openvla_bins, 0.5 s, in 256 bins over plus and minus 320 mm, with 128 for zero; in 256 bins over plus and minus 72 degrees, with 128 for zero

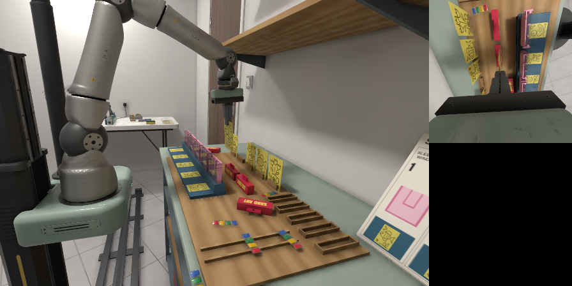R 52 -80 821, 5 96 28, -95 14 -29, 0. Base. Camera 364, 3 -97 -26

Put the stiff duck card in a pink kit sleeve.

113 131 89 126 125 134 0 128 128 128
